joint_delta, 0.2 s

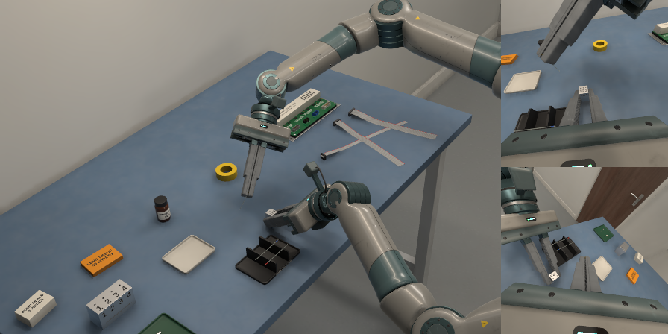R joints 103 59 -118 83 -25 43 -101, 722 -315 120, 35 75 -57, 92 -17 35, 1. L joints 60 -8 -71 81 -153 61 35, 667 -321 23, 53 -59 -62, -74 -67 0, 20. Torso joints 661. Camera 815 817 1030, -7 -80 -60, -99 14 -6

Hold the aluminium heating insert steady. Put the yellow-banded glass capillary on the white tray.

R501442505427455572434504 L500500500499500500500496
